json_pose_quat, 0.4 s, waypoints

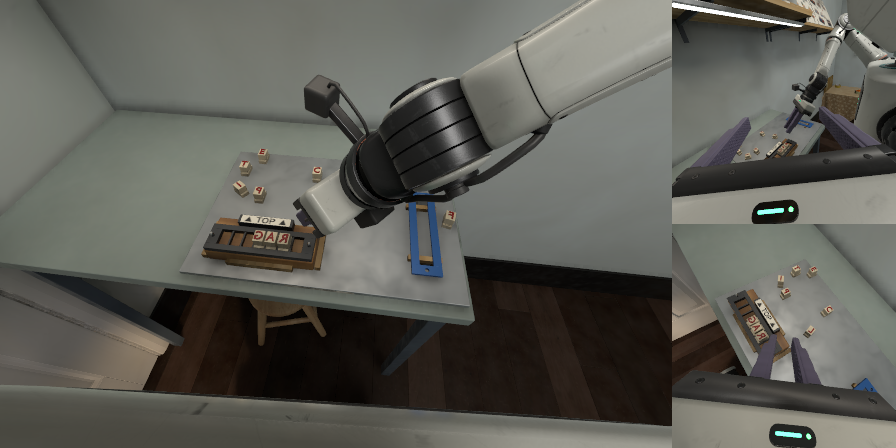R 410 52 113, 39 42 -82, 73 -69 0, 28. L 253 290 348, 55 -81 -18, -82 -57 6, 128. Base. Camera 144 4 443, 59 3 -80, 5 -100 0
{"right": {"position": [0.410, 0.052, 0.113], "rotation": [0.121, -0.876, -0.377, -0.275], "gripper": 0.028}, "left": {"position": [0.253, 0.290, 0.348], "rotation": [0.317, 0.689, -0.340, 0.556], "gripper": 0.128}, "base": [0.000, 0.000, 0.000]}

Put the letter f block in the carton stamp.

{"right": {"position": [0.425, 0.011, 0.112], "rotation": [0.047, -0.953, -0.185, -0.235], "gripper": 0.031}, "left": {"position": [0.253, 0.290, 0.347]}}
